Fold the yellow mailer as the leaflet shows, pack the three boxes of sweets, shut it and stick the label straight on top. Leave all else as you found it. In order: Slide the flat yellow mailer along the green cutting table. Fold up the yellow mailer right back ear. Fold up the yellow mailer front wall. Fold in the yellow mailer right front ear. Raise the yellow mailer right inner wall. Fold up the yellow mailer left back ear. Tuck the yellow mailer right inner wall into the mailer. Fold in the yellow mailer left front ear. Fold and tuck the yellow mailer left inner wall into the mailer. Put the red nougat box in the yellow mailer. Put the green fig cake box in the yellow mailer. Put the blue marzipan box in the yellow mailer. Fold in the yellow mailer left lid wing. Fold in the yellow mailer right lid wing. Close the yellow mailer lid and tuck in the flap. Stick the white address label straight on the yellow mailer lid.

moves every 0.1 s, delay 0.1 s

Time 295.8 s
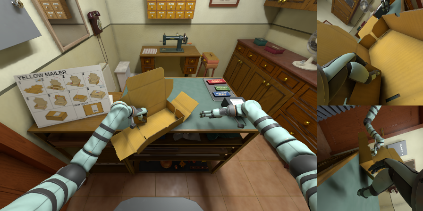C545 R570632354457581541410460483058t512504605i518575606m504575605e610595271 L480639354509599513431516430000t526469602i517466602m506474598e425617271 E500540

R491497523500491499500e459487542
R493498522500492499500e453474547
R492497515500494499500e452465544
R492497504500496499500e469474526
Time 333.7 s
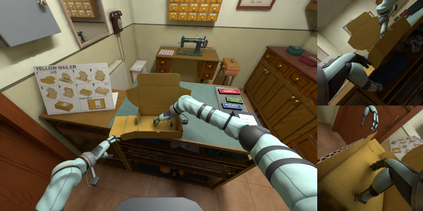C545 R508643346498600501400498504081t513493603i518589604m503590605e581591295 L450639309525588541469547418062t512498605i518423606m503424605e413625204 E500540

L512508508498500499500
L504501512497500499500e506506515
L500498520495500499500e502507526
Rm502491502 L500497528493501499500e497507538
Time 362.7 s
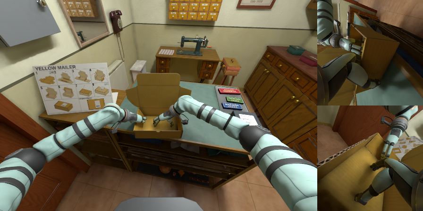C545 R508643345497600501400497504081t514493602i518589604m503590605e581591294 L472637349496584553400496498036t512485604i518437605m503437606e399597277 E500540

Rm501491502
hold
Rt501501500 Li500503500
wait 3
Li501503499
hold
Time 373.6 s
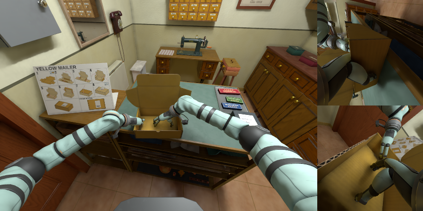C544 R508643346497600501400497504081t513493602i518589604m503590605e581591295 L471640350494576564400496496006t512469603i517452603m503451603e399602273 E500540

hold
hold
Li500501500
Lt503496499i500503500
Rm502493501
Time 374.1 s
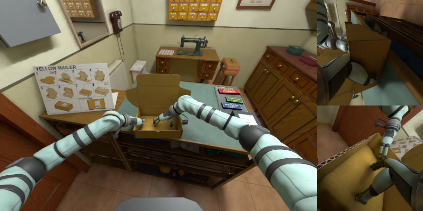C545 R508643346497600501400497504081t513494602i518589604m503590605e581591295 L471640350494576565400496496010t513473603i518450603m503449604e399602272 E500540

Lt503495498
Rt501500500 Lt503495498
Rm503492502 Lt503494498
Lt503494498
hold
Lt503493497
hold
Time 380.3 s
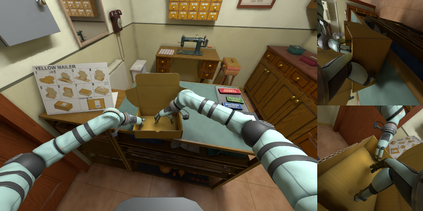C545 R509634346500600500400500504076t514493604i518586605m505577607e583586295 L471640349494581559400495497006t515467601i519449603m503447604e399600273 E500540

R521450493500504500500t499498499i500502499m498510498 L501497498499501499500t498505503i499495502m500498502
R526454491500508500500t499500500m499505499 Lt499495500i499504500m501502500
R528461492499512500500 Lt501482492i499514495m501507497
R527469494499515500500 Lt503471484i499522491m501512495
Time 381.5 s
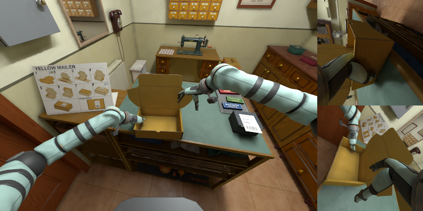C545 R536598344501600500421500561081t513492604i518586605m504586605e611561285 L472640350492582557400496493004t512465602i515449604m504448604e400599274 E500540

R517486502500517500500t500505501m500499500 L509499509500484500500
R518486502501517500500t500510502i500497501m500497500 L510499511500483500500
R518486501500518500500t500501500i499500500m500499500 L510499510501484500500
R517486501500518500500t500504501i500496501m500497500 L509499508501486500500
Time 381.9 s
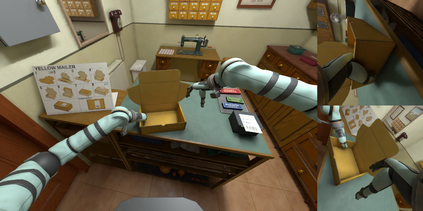C545 R545593345500600500440500580072t513499606i518584606m504584605e616556281 L475640355479582553405496470004t512465602i515450604m504448604e407604276 E500540

R517487501500518500500t500496499i500501500m500499500 L507498505500489500500
R517486502500518499500t500499500i500503499 L504499503500493500500
R516486502500517499500t500506501i500501500m500497500 L501504501
R515487501500516500500t500499499i500501499m500499500 L500508500t504479489i502515494m500507497
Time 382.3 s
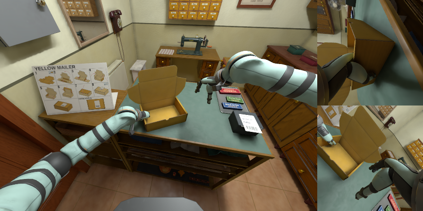C545 R552587347500600500465500594072t513497605i518582606m504582605e618550278 L477640357472582550410496457004t512465602i515450604m504448604e414607277 E500540

R512490501500513500500i500501499m500501500 L499509499t502492497i501505498m500502499
R508493502500509500500i500501499m500501500 L499510500t501500500i500499500m500499500
R504497502i500502498m500501500 L499508500t501501500i499498500m500498500
L498502500500500501500i499499500m500499500
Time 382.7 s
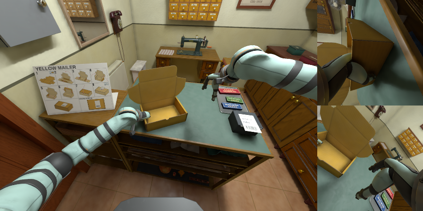C545 R557583348500600500481500598071t513497605i517579607m504582605e619547278 L478641358473582550410496456007t510468603i515449604m504447604e415608278 E500540

R499499500i500504498 L498495499500500501500i499499500m500499500
Rt500504501i500506499m500499500 L499486497500500500500t501502499i499497500m500497500
Rt500499500i500506498m499500500 L501473492498500497500t501509501i501492501m500496501
Rt500499500i500502499m500501500 L503463486494500494500t501510501i502494501m500498501
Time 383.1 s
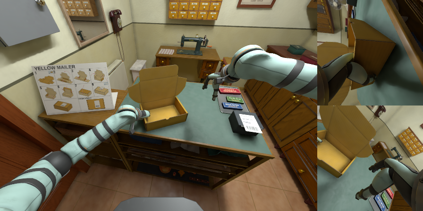C545 R557583347500600500481500598071t513498605i517582606m504582605e619546276 L478637356473583548410496456011t512469602i514446604m504445604e414607277 E500540

Rt500499500i500501500m500501500 L504457481492498492500t501510502i502494501m500497501
Rt500499500i500499500 L503456477491496491500i502497500m500497500
L500458472491493490500t500505501m500496500
L496461470492491490500i501499500
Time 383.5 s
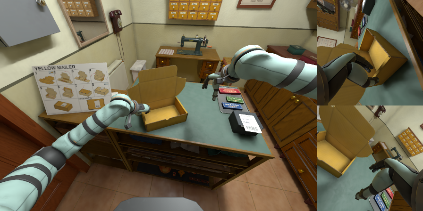C545 R557583347500600500481500598074t513497605i517583606m503583605e619546277 L479619348482591537412502452027t513480604i517440605m504441605e411602280 E500540

L492463469493491491500t500504500i501498500m500497500
L486465471494492492500e484491496
L475468478496495493500t500504500i500496500m500496500
L465471484498498495500i500498500m500498500
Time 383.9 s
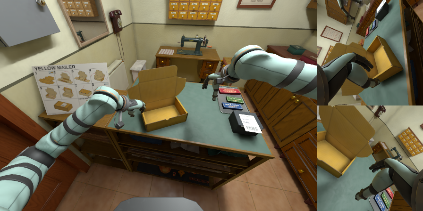C545 R557583347500600500481500598074t512496605i517582606m503583605e619546277 L475604335490596527420509441033t513483604i518438605m504438605e404598279 E500540

L459473488498500496500t500504500i500496500m500496500
L456473490498502497500i500498500m500498500
L455472490499502497500t500504500i500496500m500496500e469482477
L455472490500502497500t500502500i500498500m500498500e473484476
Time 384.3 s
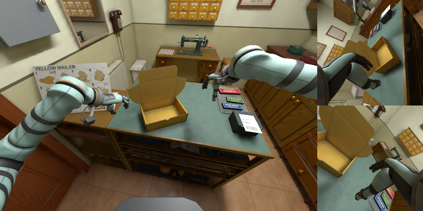C545 R557583347500600500481500598074t512496605i517582606m503583605e619546277 L457593330496597525420512441041t512487604i518434605m504434605e390590272 E500540

L455472490499502498500t500503500i500496500m500497500e474483475
L455473490499502498500i500498500e478483476
L456473491499502497500t500504500i500496500m500496500e481484476
L459474491499502497500t500502500i500498500m500498500e485486479
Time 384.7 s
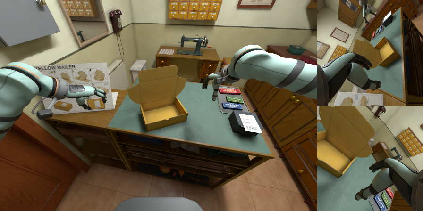C545 R557583347500600500481500598074t512496605i517582606m503583605e619546277 L438581326501597525419515444047t512490604i518431605m504431605e379583260 E500540

L468479493t500503500i500498500m500497500
L479486495500501499500
L490493497m500499500
L497497499
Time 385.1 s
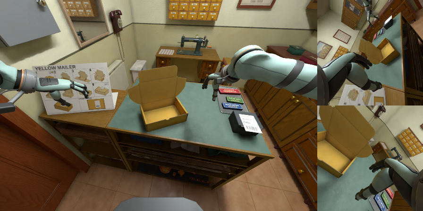C545 R557583348500600500481500598074t512496605i517582606m503583605e619546277 L426574324505597524418518445052t512493605i518429605m504428605e374579253 E500540

hold
hold
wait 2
L500498498
R502499499
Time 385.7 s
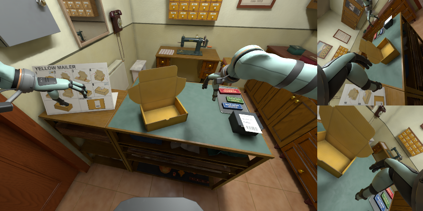C545 R557583347500600500481500598074t512496605i517582606m503583605e619546277 L426574324504597524418517445052t512493605i518429605m504428605e374578253 E500540

L500498498
hold
hold
B501499501
B504492511
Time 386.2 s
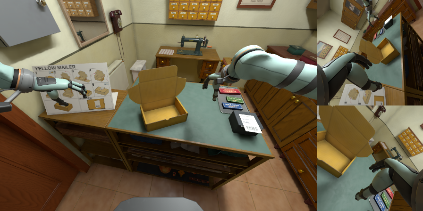C545 R558583348500600500481500598074t513496605i517582606m503583605e619546277 L425573324504597524418517445052t512493605i518429605m504428605e373578252 E500540

L501499499 B511479529
B518468544
B521463550
B520465547
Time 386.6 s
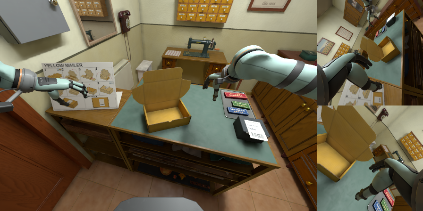C544 R559583348501600500481500598074t513496605i517582606m503583605e622547278 L427574324505597524418518445052t512493605i518429605m504428605e376578255 E500540

B515473536
B508487517
B509495503
B520494499
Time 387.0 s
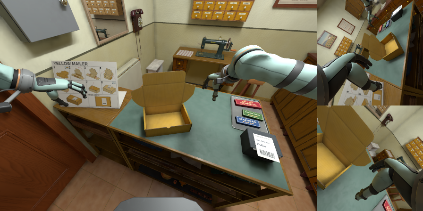C545 R557584347499600499481501598074t513496605i517582606m503583605e615546275 L424573323503597524418516445052t512493605i518429605m504428605e369578250 E500540

B531488500
B535486500
B528488499
B514494499
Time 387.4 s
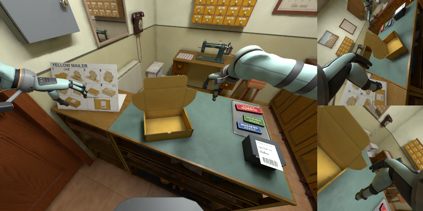C544 R559583348501600500481500598074t513496605i517582606m503583605e621547279 L426574325505597524418518445052t512493605i518429605m504428605e376578255 E500540

hold
hold
hold
hold
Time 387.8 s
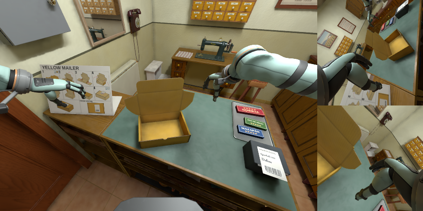C545 R557583346500600500481500598074t513496605i517582606m503583605e619546275 L425573322504597524418517445052t512493605i518429605m504428605e372578250 E500540

hold
hold
hold
hold
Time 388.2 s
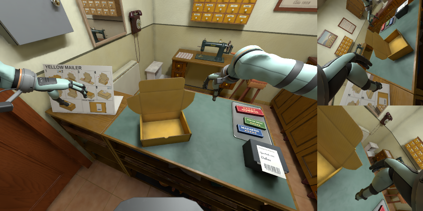C545 R558584348500600499481501598074t513496605i517582606m503583605e619546276 L425574324504597524418517445052t512493605i518429605m504428605e373578252 E500540

R498495493
R499498497
R500504501e499506503 L500504501e495493497
R501513503e500514504 L501512503e490488491
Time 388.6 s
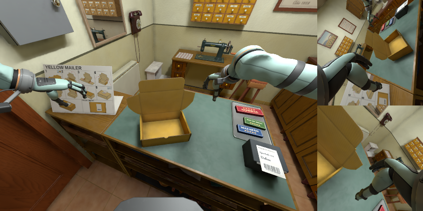C545 R558583348500600500481500598074t513496605i517582606m503583605e620546277 L425573324504597524418517445052t512493605i518429605m504428605e374578253 E500540

R501520502499500500500e501522504 L501518502499500500500e489492489
R501523500e502525504 L501522500e491498490
R501527498e503527504 L501527498e493504491
R500524498e503526504 L500524498e495508494
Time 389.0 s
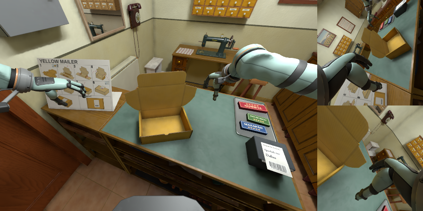C546 R558584345500600499481501598074t513496605i517582606m503583605e620547275 L425574321504597523418516445052t512493605i518429605m504428605e369567244 E500540

R500520498e502524505 L500520498e497510497
R500519499e502523504 L500519499e497510498
R501518499e502522504 L501518499e498511499
R500515498e502520504 L501515498e498511499
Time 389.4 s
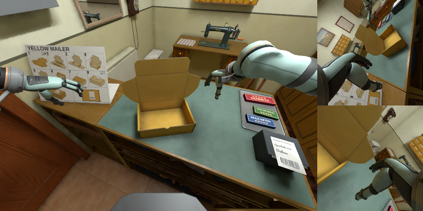C549 R558584339500600499481501598074t513496605i517582606m503583605e621546271 L425573315504597523418517445052t512493605i518429605m504428605e367560236 E500540

R500510498e502517504 L500510497e498510499
R501504497e502513503 L500504497501500500500e499507500
R500498498501500500500
hold
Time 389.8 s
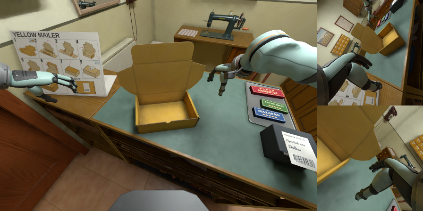C551 R558579333500600499481501598074t513496605i517582606m503583605e622543266 L425569309504597524418517445052t512493605i518429605m504428605e367554230 E500540

R501498498 L500498497
L500500497
hold
R506501501500501500500
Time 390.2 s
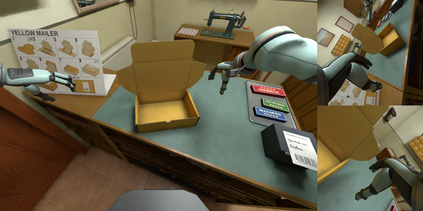C551 R558578333500600500481500598074t513496605i517582606m503583605e623543266 L426568309504597524418517445052t512493605i518429605m504428605e367554230 E500540

R515501504500502500500
R529502507500504500500
R542504511500506500500
R550505513500507500500
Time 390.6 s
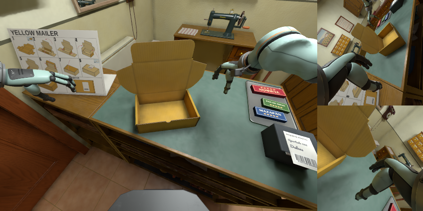C551 R565579335501600500485500599074t513496605i517582606m503583605e625543263 L426568309504597524418517445052t512493605i518429605m504428605e367554229 E500540

R552505514500507500500
R552505514500507500500
R552505514500507500500
R552505514501507500500
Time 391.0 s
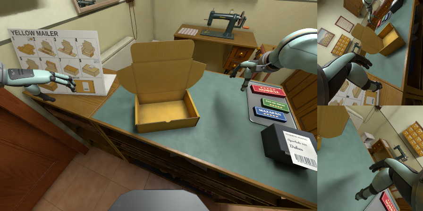C551 R587581341500600499495501600074t513496605i517582606m503583605e628543256 L425568309504597524418517445052t512493605i518429605m504428605e366554230 E500540

R553505514501508500500
R552505514500508499500
R552505514500507499500
R552505514501507499500
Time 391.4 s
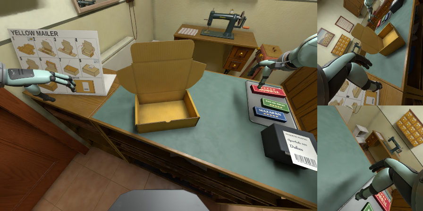C551 R610584348499600499506501600074t513496605i517582606m503583605e629544254 L425568309504597524418517445052t512493605i518429605m504428605e366554230 E500540

R552505514501508499500
R551505515500508499500
R551505515500507500500
R545510513501507499500
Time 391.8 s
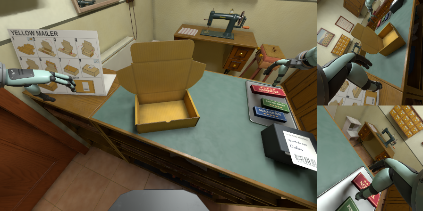C551 R634587355499600499517501598074t513496605i517582606m503583605e627548259 L425568309504597524418517445052t512493605i518429605m504428605e366554230 E500540

R536517510501506499500
R523521506
R509521503500501499500
R501514500500501499500
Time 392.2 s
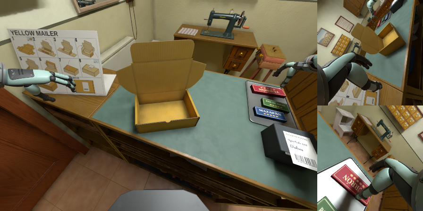C551 R650594359499600500525501597074t513496605i517582606m503583605e622554267 L425568309504597524418517445052t512493605i518429605m504428605e366554229 E500540

hold
R498499499
hold
hold
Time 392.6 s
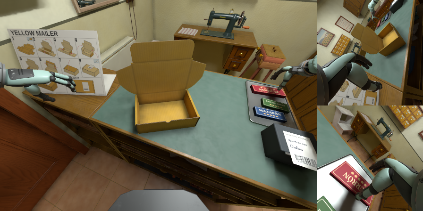C551 R651598360499600500526501597074t513496605i517582606m503583605e621556268 L425568309504597524418517445052t512493605i518429605m504428605e366554230 E500540

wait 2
R499498499
hold
R499498499
hold
R499499499
R499501499i500501500
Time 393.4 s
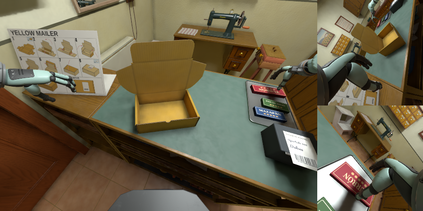C551 R650598360499600500526501597074t513496605i517582606m503583605e621556268 L425568309504597524418517445052t512493605i518429605m504428605e366554230 E500540

R499509498t500504501i500498500m500498500
R498517497t500502500i500499500
R498525497501500499500t500502500m500499500
R499526497t500505500i500497500m500498500e499510500
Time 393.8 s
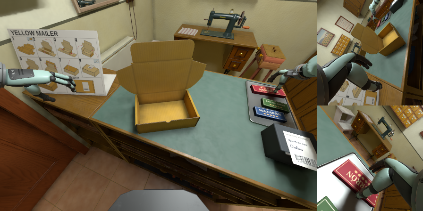C551 R650604360500600500526500597070t513499605i517581606m503581605e622558268 L425568309504597524418517445052t512493605i518429605m504428605e366554230 E500540

R499520498t500498500i500501500m500499500e497507503
R499511498t500502500i500498500m500498500
R499505498t500498499i500500499m500499500
Rt500502500i500499500m500499500
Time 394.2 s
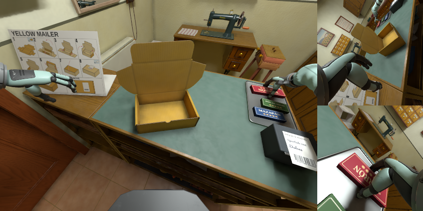C551 R650613360500600501526499597068t513499605i517580606m503580605e621561267 L425569309504597524418517445052t512493605i518429605m504428605e366554230 E500540

Rt500507500i500497500m500497500
Rt500511501i500494501m500494500
hold
Rt501510500i500495500m500495500
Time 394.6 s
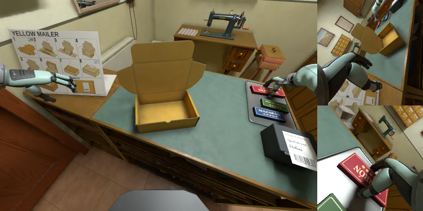C551 R650613360500600500526500597061t512503605i517576606m503577605e622562268 L426569309504597524418517445052t512493605i518429605m504428605e367554230 E500540

Rt501509500i500496500
Ri500496500m500497500
Rt500508500i500495500m500497500
Rm500497500
Rm500497500
Rt501508499
R500499500t501509499
R500495500i500495500m500497500
R499488499t500510499i500494499m500495499
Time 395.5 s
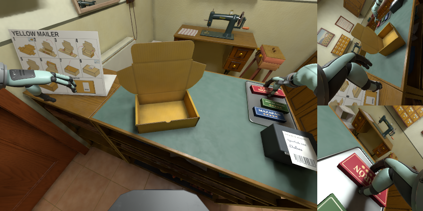C551 R650612360500600500526500597051t513508605i517572606m503572605e621562268 L426569309504597524418517445052t512493605i518429605m504428605e367554230 E500540

R495476497500500500500
R489467494i500493499m500494499
R479462490
R469462487500499500500
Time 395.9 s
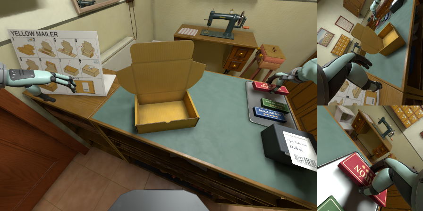C551 R647604359500600500526500597050t513509605i517571605m503571605e623557264 L425568309504597524418517445052t512493605i518429605m504428605e366554229 E500540

R460470484500498500500
R454479482500496501500
R451487480500495501500
R450492479500494501500
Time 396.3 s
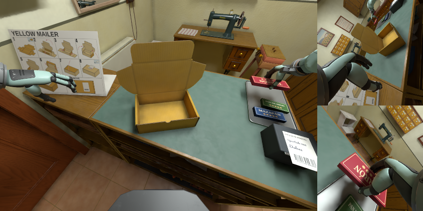C551 R631592353501600501523499597050t513508605i517571605m503571605e629548255 L425569309504597524418517445052t512493605i518429605m504428605e366554230 E500540

R448493479499494501500
R448493479499494501500
R448493479500494501500
R448494479500494501500
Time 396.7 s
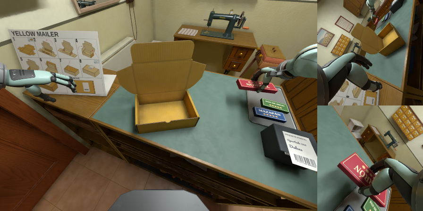C551 R609590344501600500514500599050t513508605i517571605m503571605e631544250 L425569309504597524418517445052t512493605i518429605m504428605e366554230 E500540

R448494479499494501500
R448493479499493500500e496498510
R448493480500493500500e495499513
R447494482500494501500
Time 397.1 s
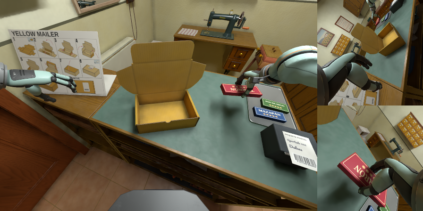C551 R586588335501600500505500600050t513508605i517571605m503571605e630543251 L425569309504597524418517445052t512493605i518429605m504428605e366554230 E500540

R447497485500495501500
R446497489500496501500
R446498492499496501500
R446499492499496500500
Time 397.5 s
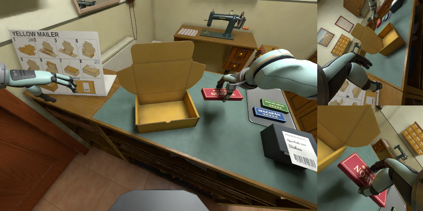C551 R563587329500600501498499600050t513508605i517571605m503571605e625545262 L425569309504597524418517445052t512493605i518429605m504428605e366554230 E500540

R445500492500496500500
R445499492500496501500
R446499492500496501500
R447500493500496500500
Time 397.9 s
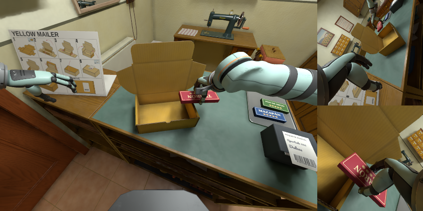C551 R539588325500600500492500600050t513508605i517571605m503571605e612548279 L426569309504597524418517445052t512493605i518429605m504428605e367554230 E500540

R450504493500497500500
R455511493500497501500
R465525495
R476536496
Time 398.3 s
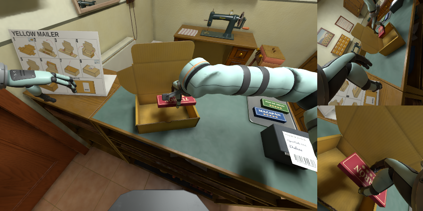C551 R517591323501600500487500599050t513508605i517571605m503571605e594550292 L426569309504597524418517445052t512493605i518429605m504428605e367554230 E500540

R485538496
R491534497
R497524498
R500516498
